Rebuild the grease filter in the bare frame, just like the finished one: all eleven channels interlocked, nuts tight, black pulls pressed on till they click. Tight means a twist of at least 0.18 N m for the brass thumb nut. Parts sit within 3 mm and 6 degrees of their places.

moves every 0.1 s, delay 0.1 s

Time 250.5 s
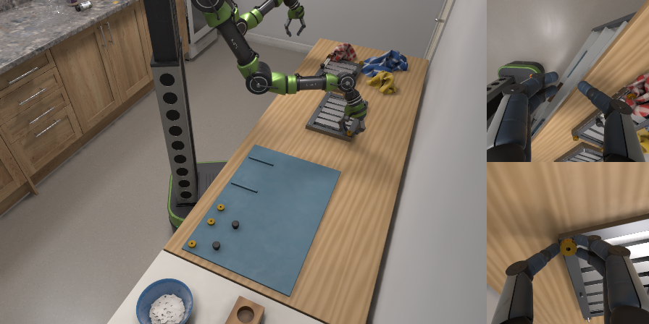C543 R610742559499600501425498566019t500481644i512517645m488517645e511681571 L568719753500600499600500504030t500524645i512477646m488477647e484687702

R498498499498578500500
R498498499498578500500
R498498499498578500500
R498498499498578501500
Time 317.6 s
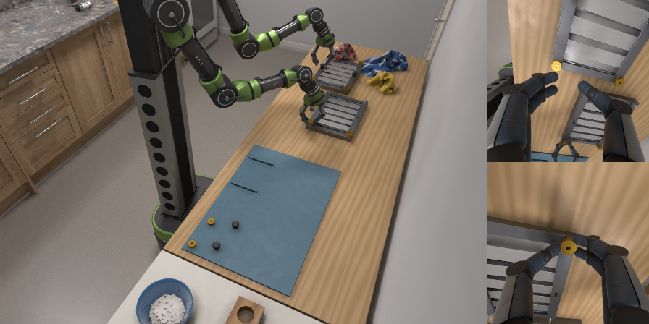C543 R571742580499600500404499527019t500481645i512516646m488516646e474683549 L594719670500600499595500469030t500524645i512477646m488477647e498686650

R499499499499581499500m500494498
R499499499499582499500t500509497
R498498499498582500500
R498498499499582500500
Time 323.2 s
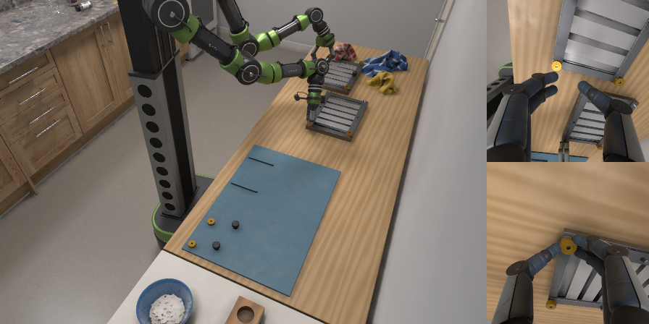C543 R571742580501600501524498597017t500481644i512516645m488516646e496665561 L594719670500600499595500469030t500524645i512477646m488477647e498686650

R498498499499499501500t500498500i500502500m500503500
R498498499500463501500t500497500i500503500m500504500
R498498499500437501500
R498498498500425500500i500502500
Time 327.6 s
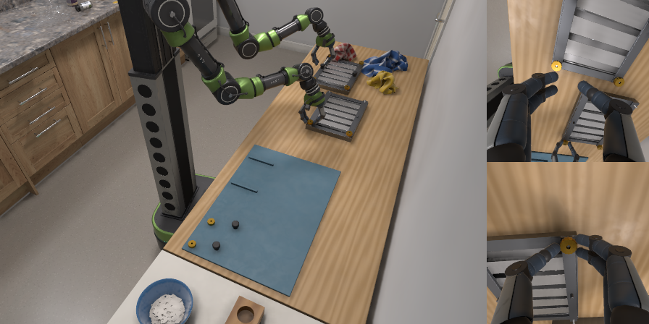C543 R571742580499600500407499538022t500480645i512519646m488519646e477682551 L594719670500600499595500469030t500524645i512477646m488477647e498686650

R499500498500520499500t500507498i500494499m500495499
R499500499500544500500t500510497i500492498m500492498
R499499499500558500500t500498501i500501501m500501501
R498499499500564500500t500501500i500499500m500499500
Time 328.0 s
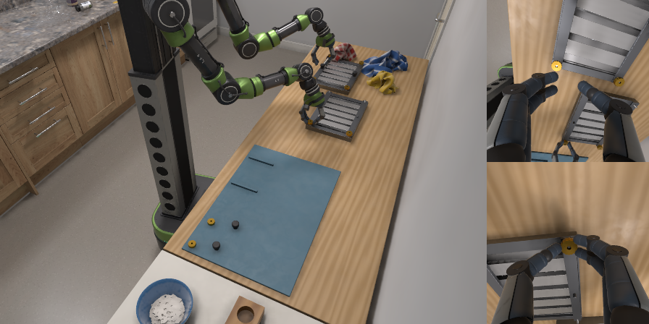C543 R571742579500600500416500554017t500482644i512517646m488517646e476681552 L594719670500600499595500469030t500524645i512477646m488477647e498686650

R498499499500566500500t500506498i500496499m500496499
R498499499499567500500t500509497i500494498m500494498
R498498499499567500500
R498498499499567500500t500509497i500493498m500494498
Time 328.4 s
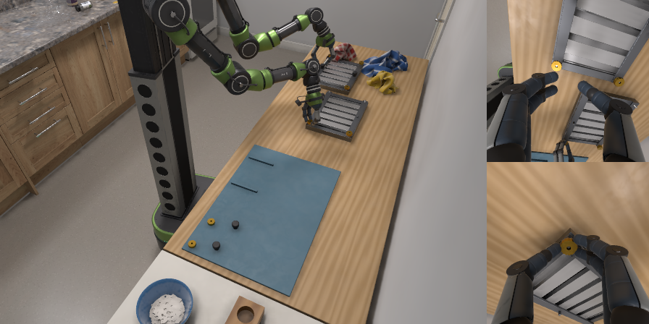C543 R571742579500600501470499595018t500482644i512517646m488517646e486674557 L594719670500600499595500469030t500524645i512477646m488477647e498686650

R498498499499567501500i500494498
R498497499499558501500t500505498i500497499m500497499
R498497498499540501500t500501500i500499500m500501500
R499497498499511501500t500499500i500502500m500502500
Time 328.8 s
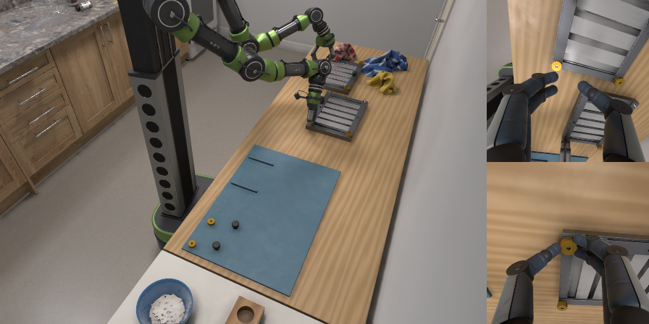C543 R570742580501600500536499593018t500481644i512517646m488516646e499662562 L594719670500600499595500469030t500524645i512477646m488477647e498686650

R499498499500475500500t500498500i500503500m500503500
R499498499500447500500t500497500i500504500m500503500
R498499499500429500500i500502500m500503500
R498498498499422500500t500498500
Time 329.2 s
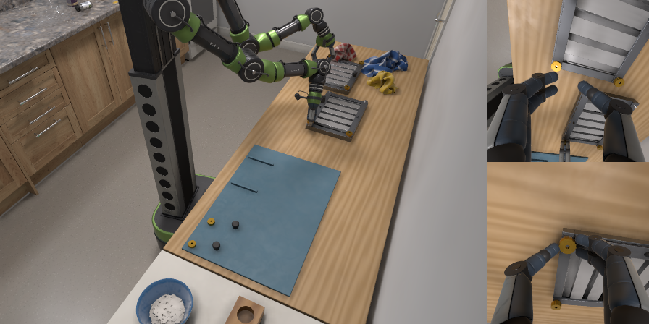C543 R571742580500600501513499599024t500478645i512520646m488519646e498663561 L594719670500600499595500469030t500524645i512477646m488477647e497687650

R498498498499419499500
R499499498499419499500t500500501
R499499498499419499500t500504499i500497499m500498500
R500499498499430498500t500500501i500499500m500501501
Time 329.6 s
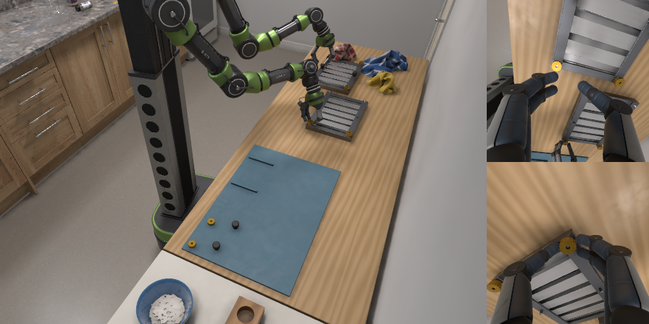C543 R571742580498600501426498567025t500478645i512520646m488521646e480679554 L594719670500600499595500469030t500524645i512477646m488477647e498686650

R500498499500452497500t500504499i500496499m500497500
Rt500507498i500494499m500494499
Rt500499500i500502500m500500501
Rt500497501i500503501m500502501
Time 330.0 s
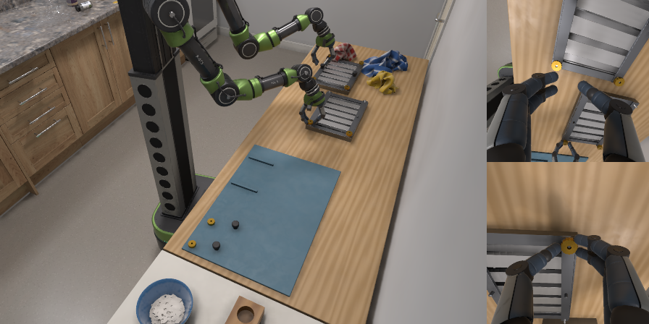C543 R571742579500600500405500532019t500482644i512517646m488518646e475682550 L594719670500600499595500469030t500524645i512477646m488477647e498686650

Ri500504501
R499499499500500500500i500502501
R499499499
hold
R499500500i500499500
Rt500505500i500494500m500494500
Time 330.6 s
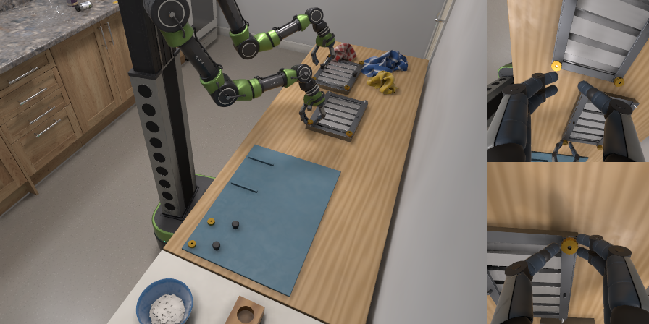C543 R571742579500600500405500531025t500478645i512521647m488520647e475683550 L594719670500600499595500469030t500524645i512477646m488477647e498686650

hold
R499500499t500505500i500494500m500494500
Rt500501500i500498499m500498499
Rt500509497i500492497m500492497
R499500499t500518491i500485493m500484493
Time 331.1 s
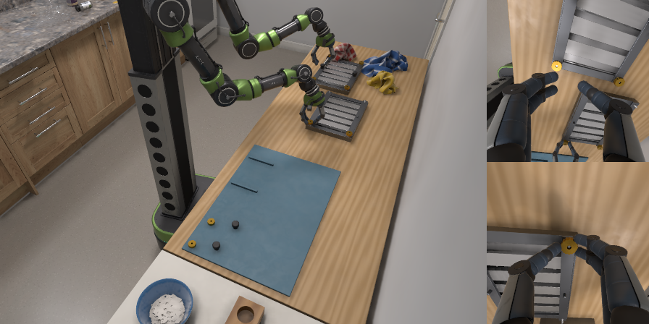C543 R571742580500600500405500531019t500482646i512518647m488517647e475683550 L594719670500600499595500469030t500524645i512477646m488477647e498686650

Rt500526487i500479491m500478491
Rt500524488m500479491
R498499499500504500500m500479491
R498498499500512500500
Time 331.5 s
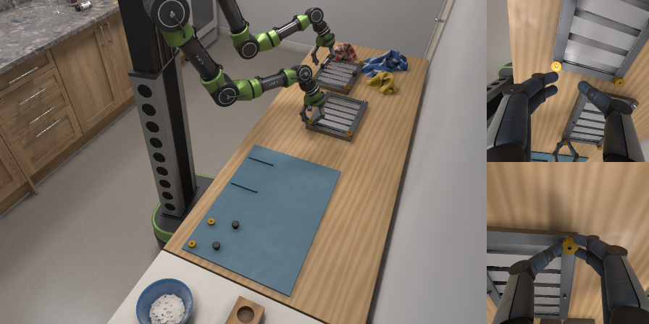C543 R571742580500600500405500531015t500484644i512516646m488516647e475683550 L594719670500600499595500469030t500524645i512477646m488477647e498686650

R498498499500520500500
R498499499500525500500
R498499499500527500500
R498499499500528500500
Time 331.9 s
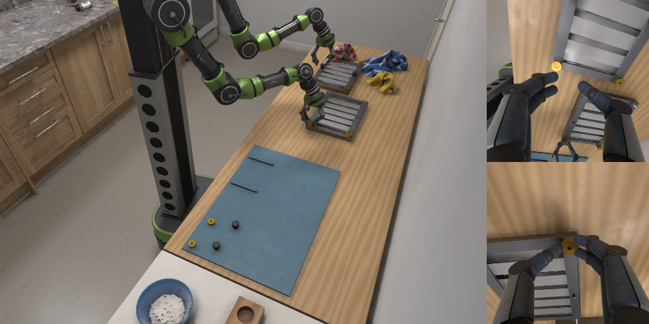C543 R571742579500600500413500549015t500484644i512516646m488516646e476682551 L594719670500600499595500469030t500524645i512477646m488477647e498687650

R498498499500525500500
R499498499500517500500
hold
hold
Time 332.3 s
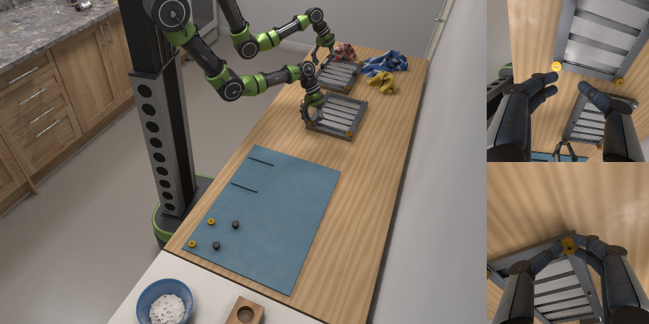C543 R571742579500600501427499569015t500484644i512516646m488516647e480679554 L594719670500600499595500469030t500524645i512477646m488477647e498687650

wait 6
R499498500
hold
hold
R499498500500509499500
R499498499500517499500
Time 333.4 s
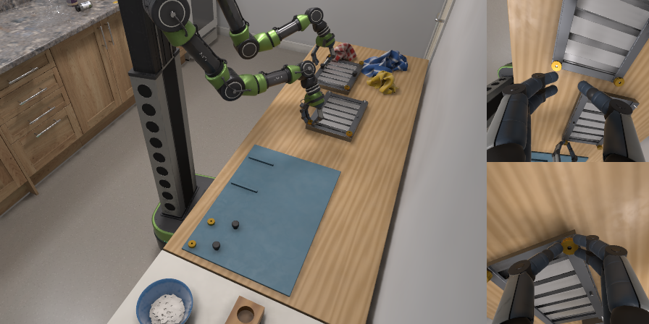C543 R571742579500600500428499570015t500484644i512516646m488516647e480679554 L594719670500600499595500469030t500524645i512477646m488477647e498687650

R498498499500524500500
R498498499499527500500
R498498499499528500500
R499498500499528500500
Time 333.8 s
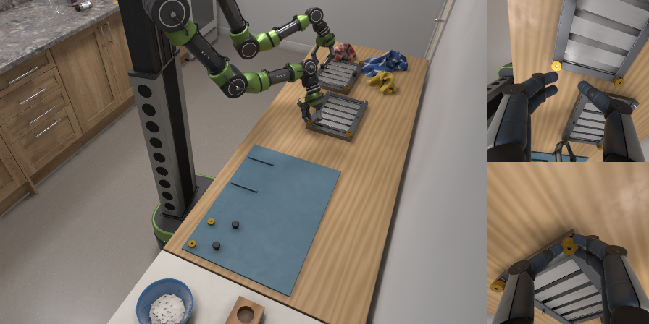C543 R571742579500600500446500584015t500484644i512516646m488516647e483677556 L594719670500600499595500469030t500524645i512477646m488477647e498687650

R499498499500521500500
hold
hold
hold
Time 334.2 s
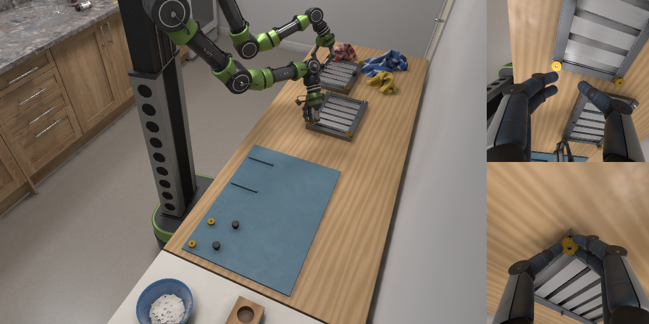C543 R571742579500600500465500594015t500484644i512516646m488516647e487674558 L594719670500600499595500469030t500524645i512477646m488477647e498687650

hold
R499499499500500500500
hold
hold
hold
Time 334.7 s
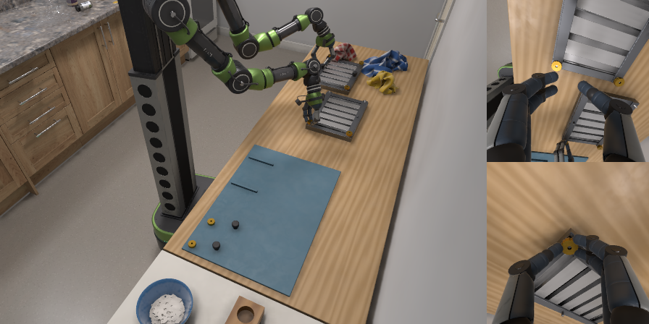C543 R571742579500600500464500593015t500484644i512516646m488516647e487673558 L594719670500600499595500469030t500524645i512477646m488477647e498687650

hold
Rt500515493i500487495m500485494
Rt500504499i500497499m500496499
Rt500499500i500501500m500501500
Rt500498500i500502500m500502500
Rt500497500i500503500m500503500
Rt500495500i500505500m500505500
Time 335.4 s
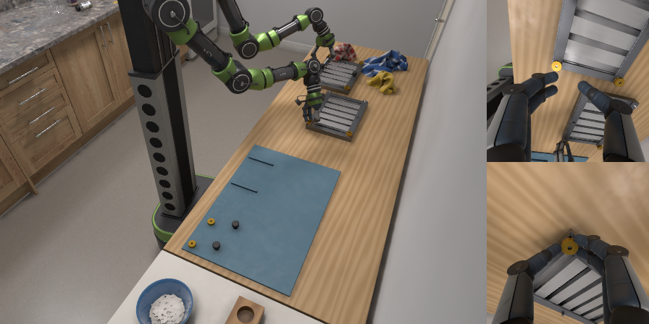C543 R571742579500600500465500594020t500482645i512518646m488519647e487673558 L594719670500600499595500469030t500524645i512477646m488477647e498686650

Rt500494501i500506500m500506500
Ri500505500m500504500
Ri500502500
Rt500499500
hold
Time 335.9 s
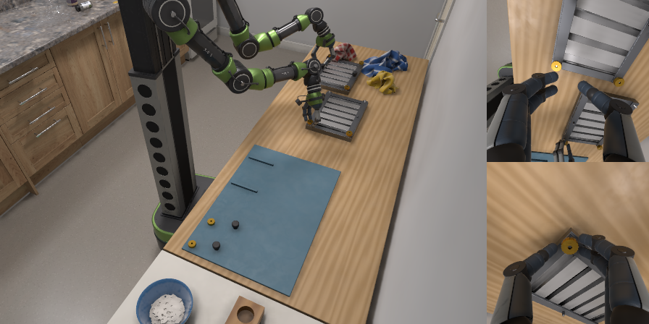C543 R571742579500600500465500594032t500475646i512524647m488524647e487673558 L594719670500600499595500469030t500524645i512477646m488477647e498687650

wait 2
R498498500
R498496500
R498491500
R497485497t500499500
R493478492
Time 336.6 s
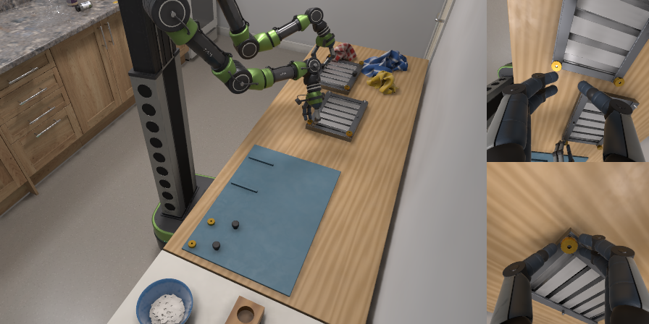C543 R571741579500600500465500594032t500475645i512524647m488524647e487674558 L594719670500600499595500469030t500524645i512477646m488477647e498687650

R487474483500501500500
R476474470500503500500
R466476458500504500500
R457481447500505500500
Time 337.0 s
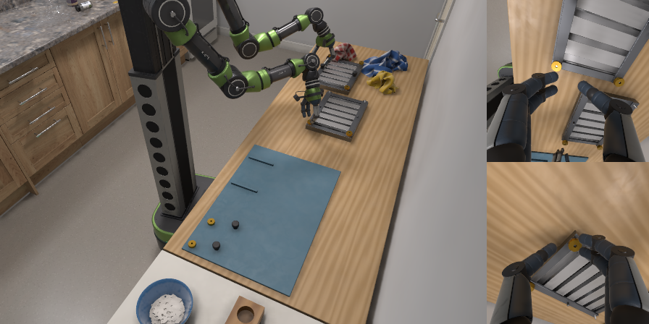C543 R567733574500600500467500594033t500474646i512524647m488524647e483677555 L594719670500600499595500469030t500524645i512477646m488477647e498687650

R452485440500505500500
R448489436500506500500
R447493434500506500500
R447496434499506501500
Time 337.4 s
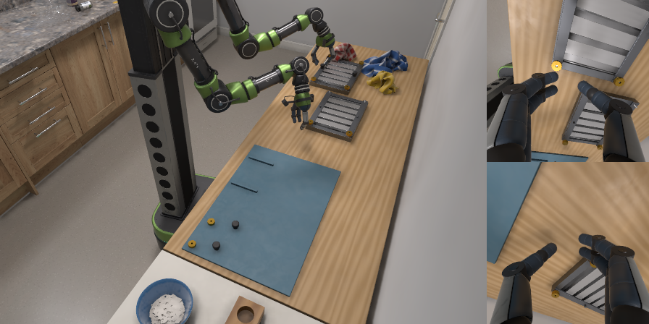C543 R553729556501600501472500596033t500474646i512524647m488524647e469686545 L594719670500600499595500469030t500524645i512477646m488477647e498687650

R447498434499506501500
R447498434499506501500
R446499434500506500500
R446499434500506500500
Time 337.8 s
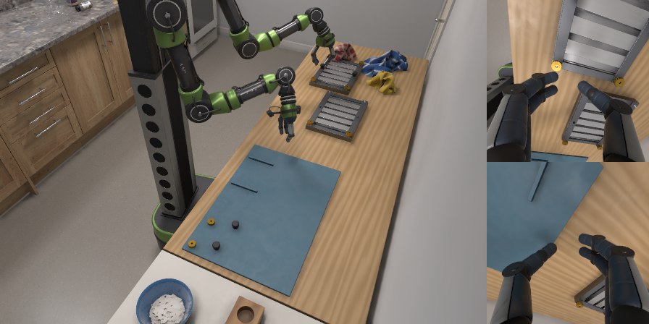C543 R537728535500600501478500598033t500474646i512524647m488524647e452691537 L594719670500600499595500469030t500524645i512477646m488477647e498686650

R446500434499506500500
R447500434499506500500
R447500434499506500500
R447500434499506500500
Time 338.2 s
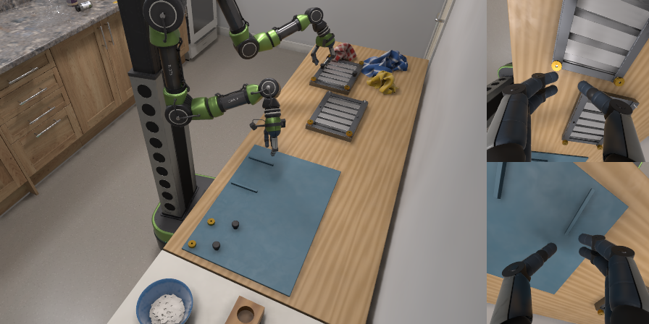C543 R520728515500600501484499599033t500474646i512524647m488524647e435693533 L594719670500600499595500469030t500524645i512477646m488477647e498686650

R447500434499506500500
R447500434499506501500
R447500435499506501500
R447500435499506500500
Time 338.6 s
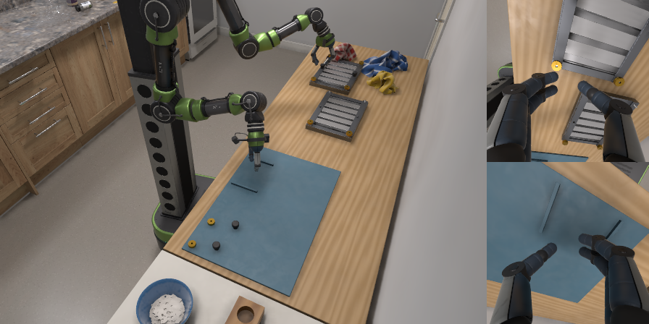C543 R502728492500600501492499600033t500474646i512524647m488524647e422692538 L594719670500600499595500469030t500524645i512477646m488477647e498686650

R447501434499506500500
R447502434498506500500
R447503434498506500500
R447506434498506500500
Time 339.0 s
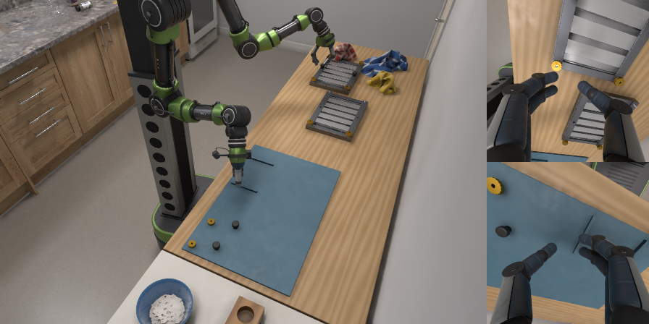C543 R489728474501600501497499600033t500474646i512524647m488524647e422691544 L594719670500600499595500469030t500524645i512477646m488477647e498686650

R449509435499506500500
R451513438499505501500
R457516445499505501500
R466518457
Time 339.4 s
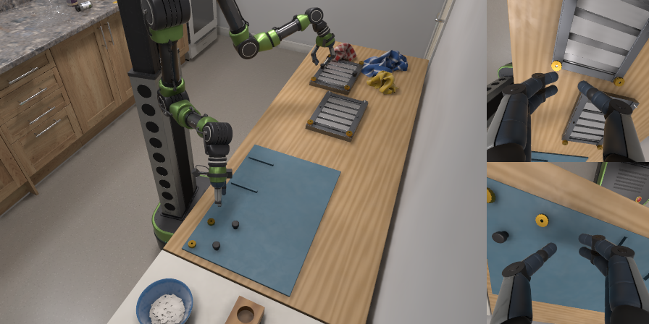C543 R473731455501600501503499600033t500474646i512524647m488524647e428692545 L594719670500600499595500469030t500524645i512477646m488477647e498686650

R476519469499503500500
R486517482
R493513491
hold
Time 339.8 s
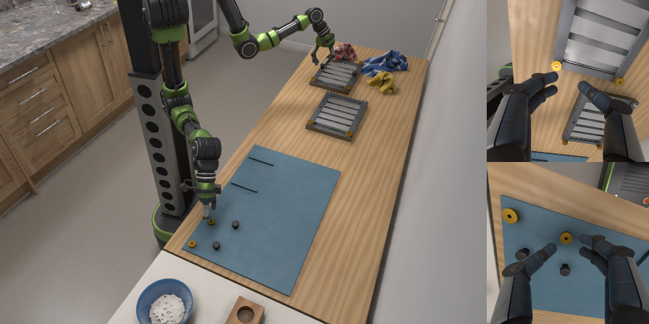C543 R466737446501600501506499600033t500474646i512524647m488524647e432692541 L594719670500600499595500469030t500524645i512477646m488477647e498686650

hold
hold
hold
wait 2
R499500500
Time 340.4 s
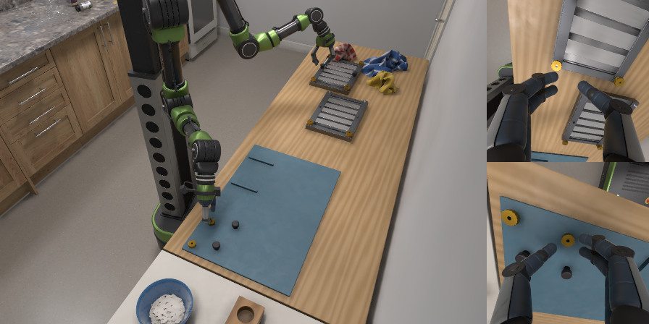C543 R466738445501600500506500600033t500474646i512524647m488524647e432692541 L594719670500600499595500469030t500524645i512477646m488477647e498686650

R499501501
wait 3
R500503499
R501507499
R502512498500500501500
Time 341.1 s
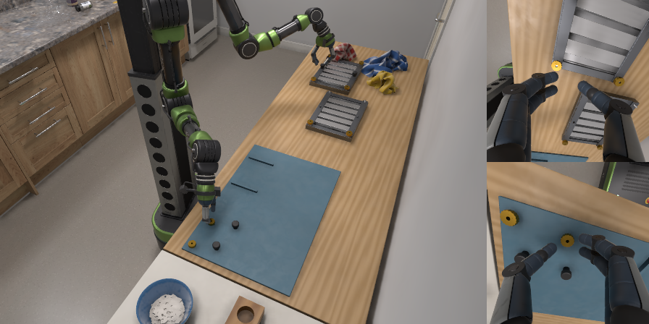C543 R466739445501600500506500600033t500474646i512524647m488524647e432692542 L594719670500600499595500469030t500524645i512477646m488477647e498686650

R503516498
R502518498
R502518499
R500514500
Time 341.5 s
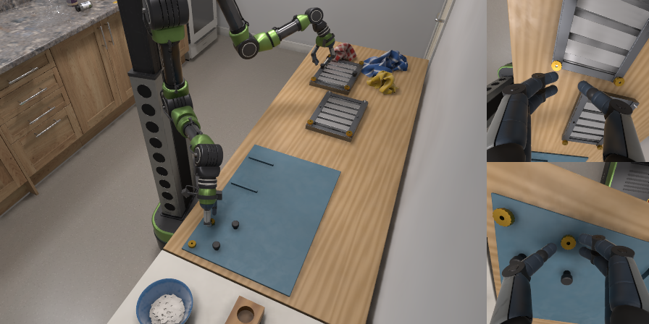C543 R467743445500600500506500600033t500474646i512524647m488524647e433692541 L594719670500600499595500469030t500524645i512477646m488477647e498686650

R500511500
hold
hold
hold
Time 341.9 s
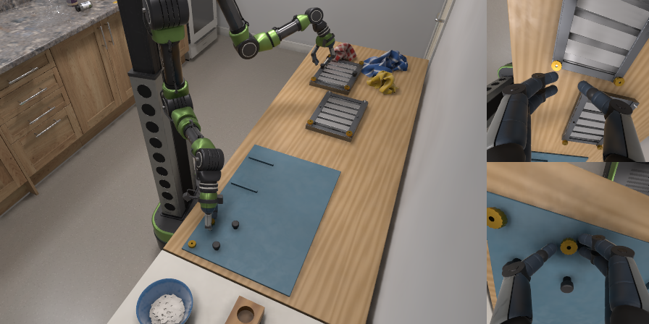C543 R467747445499600500506500600033t500474646i512524647m488524647e433692541 L594719670500600499595500469030t500524645i512477646m488477647e498686650

Rt500504500i500496500m500495500
Rt500505500i500495500m500494500
Rt500505500i500495500
Rt500505500i500495500m500494500
Rt500505500i500495500m500494500
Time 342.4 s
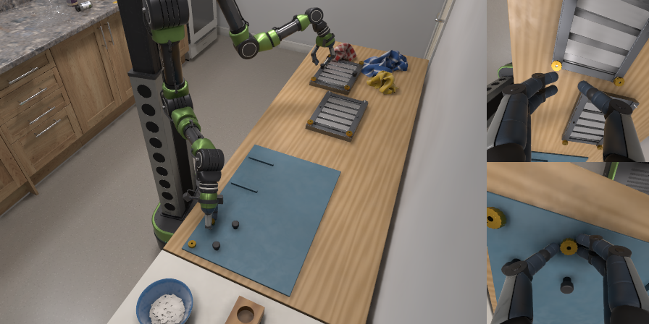C543 R467747445500600500506500600024t500479646i512520647m488520647e433692541 L594719670500600499595500469030t500524645i512477646m488477647e498686650

Rt500505500i500495500m500494500
Rt500501500i500499500m500498500
Rt500505498i500496499m500495498
Rt500510495i500493497m500492496
Rt500514494i500490496m500489496
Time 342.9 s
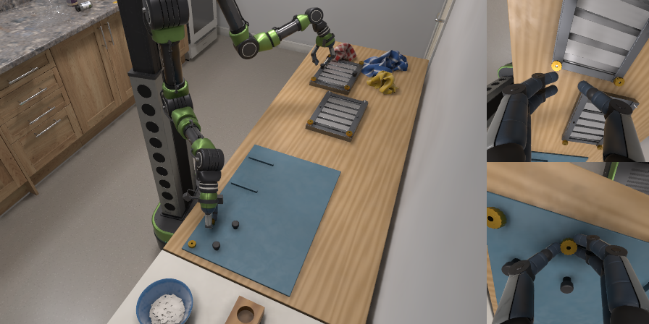C543 R467747445500600500506500600019t500481646i512517647m488517647e433692541 L594719670500600499595500469030t500524645i512477646m488477647e498686650

Rm500490496
Rm500489496
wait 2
R499498500
R499496500
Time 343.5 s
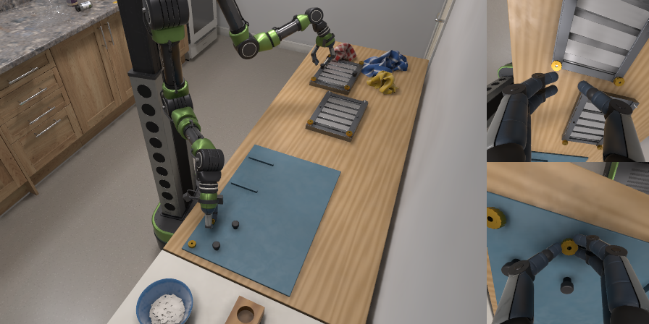C543 R467747445500600500506500600016t500483645i512516646m488516647e433692541 L594719670500600499595500469030t500524645i512477646m488477647e498686650

R499490500
R500484502500499500500
R506476506500497500500
R513471513500495500500
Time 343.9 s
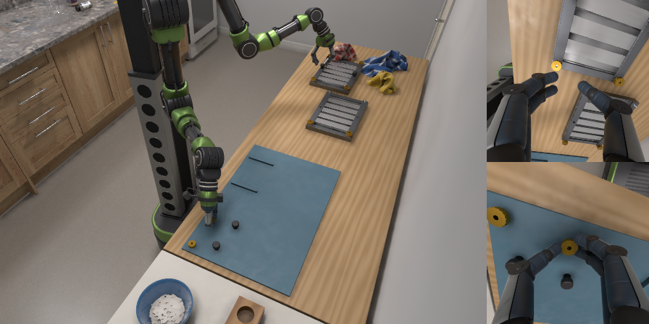C543 R467744445500600500506500600016t500483645i512516646m488516647e432692541 L594719670500600499595500469030t500524645i512477646m488477647e498686650

R525468522500491500500
R535468532500487500500
R545471540500484500500
R551475546500481500500
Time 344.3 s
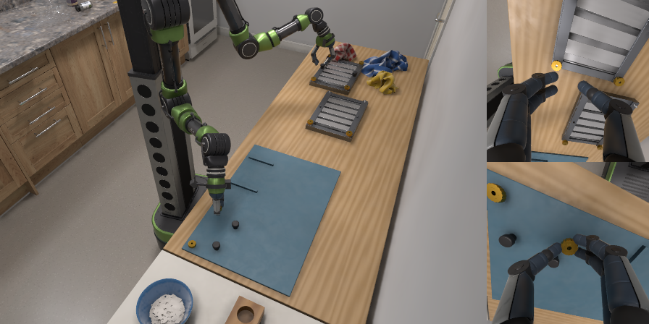C543 R475735452499600499496501600016t500483645i512516646m488516647e431692542 L594719670500600499595500469030t500524645i512477646m488477647e498686650

R555482550501480499500
R557487552501479499500
R558492552501478499500
R559495553501478499500
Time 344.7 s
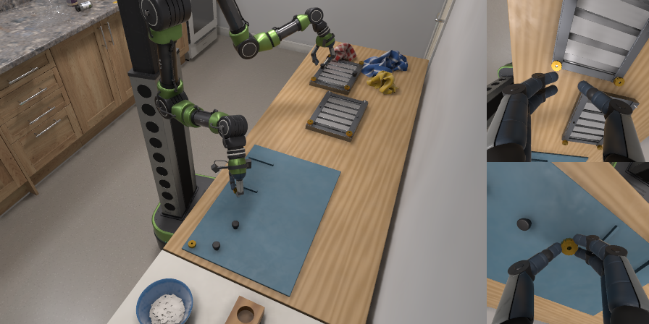C543 R492729467499600499475501597016t500483645i512516646m488516647e427692542 L594719670500600499595500469030t500524645i512477646m488477647e498686650

R559497553501478499500
R559499553501478500500
R559500553501478500500
R560500554501478499500
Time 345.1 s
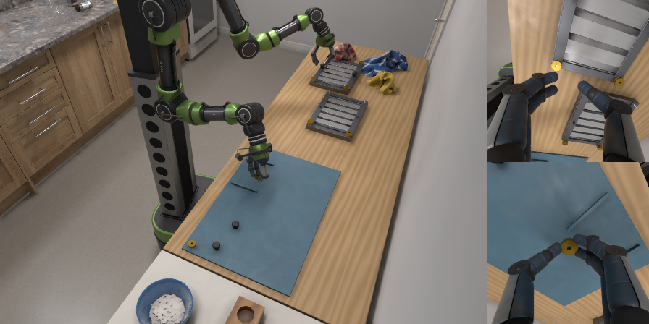C543 R511728483499600499453500588016t500483645i512516646m488516647e427692538 L594719670500600499595500469030t500524645i512477646m488477647e498686650

R560500554501478499500
R560500554501478499500t500511496i500490496
R559500554501478499500
R559500554501478499500
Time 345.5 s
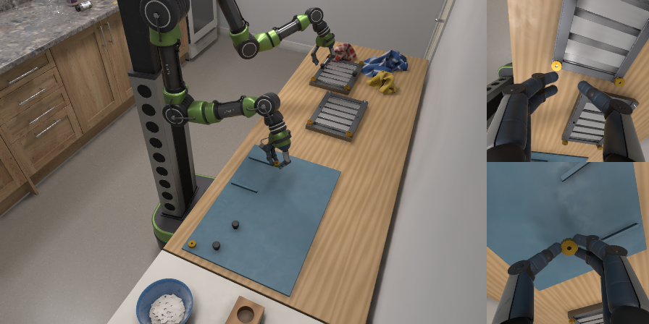C543 R529728499499600499434500575016t500483645i512516646m488516647e435693533 L594719670500600499595500469030t500524645i512477646m488477647e498686650

R560500553501478500500
R560500553501478500500
R560499553501478499500
R559499553501478499500
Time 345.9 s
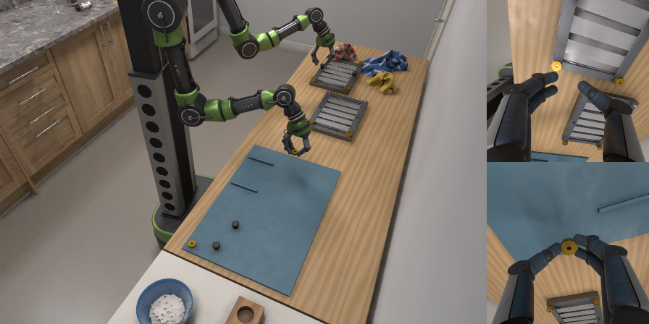C543 R548729516499600499418499558016t500483645i512516646m488516647e448692532 L594719670500600499595500469030t500524645i512477646m488477647e498686650

R559498553501478499500
R558497553501478499500
R554496549501480499500
R548496543501482499500
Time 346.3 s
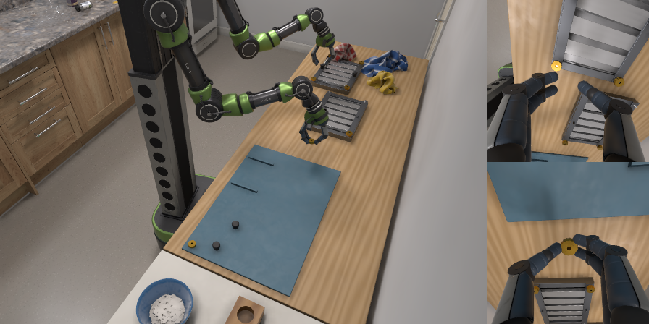C543 R568728534499600499406499535016t500483645i512516646m488516647e467687535 L594719670500600499595500469030t500524645i512477646m488477647e498686650

R536496532501487499500
R525497522501491499500
R514497512
R506498506500497500500
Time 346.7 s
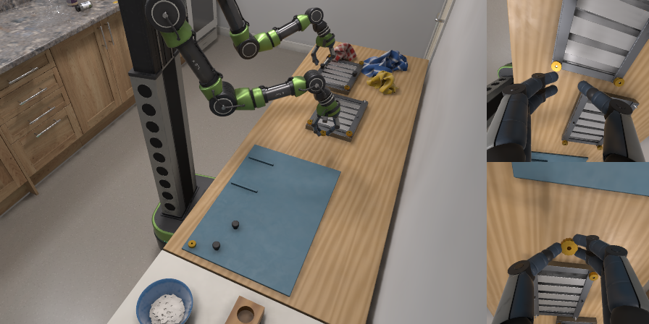C543 R578728543499600500403499524016t500483645i512516646m488516647e475684537 L594719670500600499595500469030t500524645i512477646m488477647e498686650

hold
hold
R499499499500500499500
hold
hold
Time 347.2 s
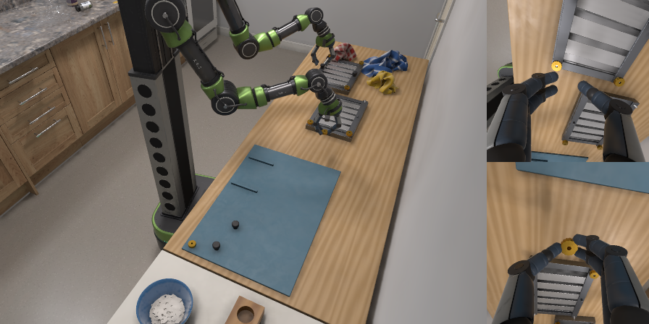C543 R579727544499600500402499522016t500483645i512516646m488516647e477683538 L594719670500600499595500469030t500524645i512477646m488477647e498687650

hold
B502506506
B504518517
B507531529
